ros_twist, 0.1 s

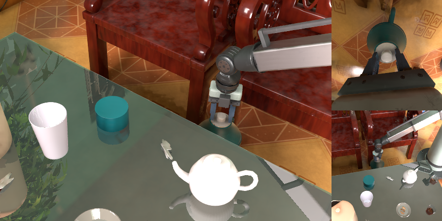R 2 -769 301, 0 0 -100, -42 91 0, 47. Camera 899 -381 1225, -60 -40 -69, -58 81 3

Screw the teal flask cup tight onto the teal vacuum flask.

twist: {linear: {x: 0.000, y: 0.000, z: 0.044}, angular: {x: 0.00, y: 0.00, z: 0.00}}
gripper: {position: 0.047}
